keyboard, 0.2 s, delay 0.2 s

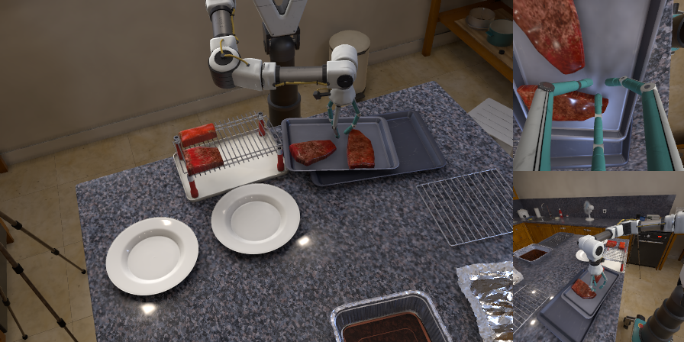R 198 1216 1305, 0 100 0, 43 0 90, 27, tips 0 -19 200, 17 11 200, -18 10 200. Base. Camera 1258, -5 73 68, 100 7 0

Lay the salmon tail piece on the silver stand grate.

> d39 r5 s26 k3 l3 x17 thumb 0 2 1 index 0 0 1 middle 0 0 1
